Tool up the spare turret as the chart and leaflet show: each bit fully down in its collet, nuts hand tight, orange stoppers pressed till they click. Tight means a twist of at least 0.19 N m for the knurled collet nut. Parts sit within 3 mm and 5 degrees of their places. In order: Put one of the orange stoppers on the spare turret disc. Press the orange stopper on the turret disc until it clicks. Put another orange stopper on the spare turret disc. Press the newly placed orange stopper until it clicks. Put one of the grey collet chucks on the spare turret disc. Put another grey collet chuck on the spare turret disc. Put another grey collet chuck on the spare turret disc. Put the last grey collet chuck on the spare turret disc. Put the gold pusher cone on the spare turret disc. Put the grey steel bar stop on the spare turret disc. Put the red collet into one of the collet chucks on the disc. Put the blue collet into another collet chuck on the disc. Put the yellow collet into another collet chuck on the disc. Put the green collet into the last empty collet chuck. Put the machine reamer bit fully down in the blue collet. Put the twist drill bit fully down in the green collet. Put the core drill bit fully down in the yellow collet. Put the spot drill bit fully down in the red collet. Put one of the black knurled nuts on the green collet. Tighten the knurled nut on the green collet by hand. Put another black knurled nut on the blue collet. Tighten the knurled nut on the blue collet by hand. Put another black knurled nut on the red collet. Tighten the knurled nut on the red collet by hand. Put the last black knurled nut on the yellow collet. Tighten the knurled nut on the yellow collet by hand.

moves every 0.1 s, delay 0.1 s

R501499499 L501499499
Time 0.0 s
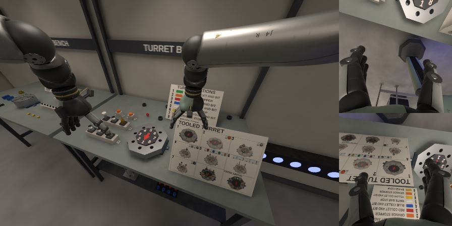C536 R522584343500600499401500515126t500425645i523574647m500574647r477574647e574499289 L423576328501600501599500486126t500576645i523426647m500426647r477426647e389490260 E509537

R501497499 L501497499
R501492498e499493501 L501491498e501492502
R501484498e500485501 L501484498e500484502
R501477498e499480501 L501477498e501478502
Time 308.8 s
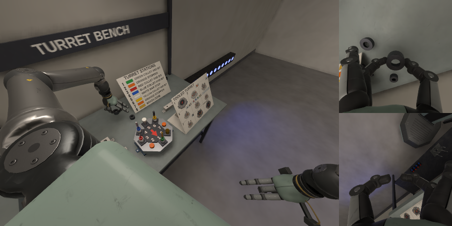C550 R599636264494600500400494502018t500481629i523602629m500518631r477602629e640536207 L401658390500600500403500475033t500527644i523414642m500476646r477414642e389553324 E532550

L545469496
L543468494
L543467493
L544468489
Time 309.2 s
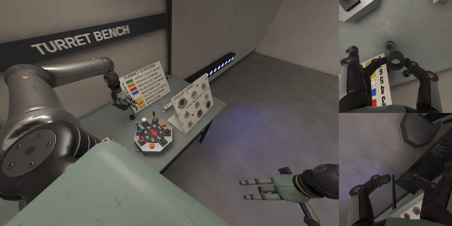C550 R599636264494600500400494502018t500481629i523602629m500517631r477602629e640536207 L420645389500600500403500475033t500527644i523414642m500476646r477414642e391551326 E532550

L545470485
Re500499501 L544474481e510488509
L544477476e512481509
L541480471e511483508
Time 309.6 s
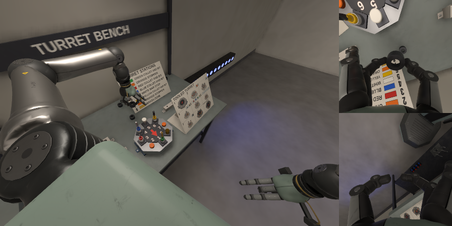C550 R599636264494600500400494502018t500481629i523602629m500517631r477602629e640536207 L439633384500600500403500475033t500527644i523414642m500476646r477414642e394547329 E532550

L540484466e510485507
L538490462
L537492460
L535495458
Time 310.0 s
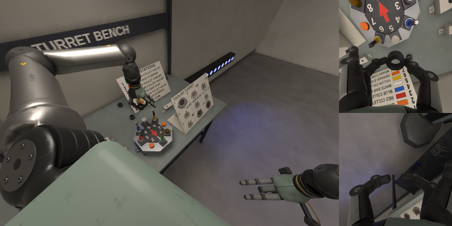C550 R599636264494600500400494502018t500481629i523602629m500517631r477602629e640536207 L459626368499600500403500475033t500527644i523414642m500476646r477414642e399540333 E532550

L534496457e518488511
L534497457e521483512
L534498458e526484514
L534500457e531487516
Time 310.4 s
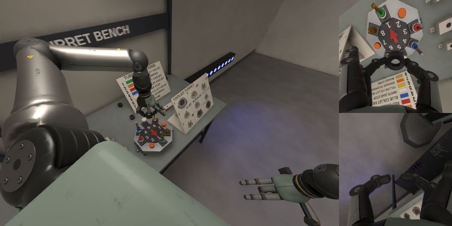C550 R599636264494600500400494502018t500481629i523602629m500517631r477602629e640536207 L472624353499600500403499475033t500527644i523414642m500476646r477414642e404536336 E532550

L533502458
L526508467
L518512477
L509509487
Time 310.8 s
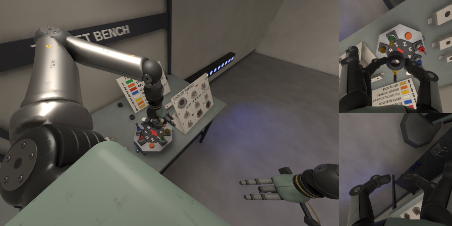C550 R599636264494600500400494502018t500481629i523602629m500517631r477602629e640536207 L486626337499600500403499475033t500527644i523414642m500476646r477414642e418532343 E532550

L502503495
hold
hold
hold
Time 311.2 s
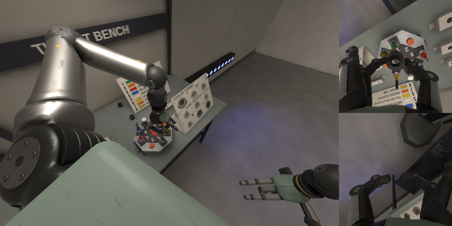C550 R599636264494600500400494502018t500481629i523602629m500517631r477602629e640536207 L489629333500600500403500475033t500527644i523414642m500476646r477414642e421532345 E532550

hold
hold
L499500500
hold
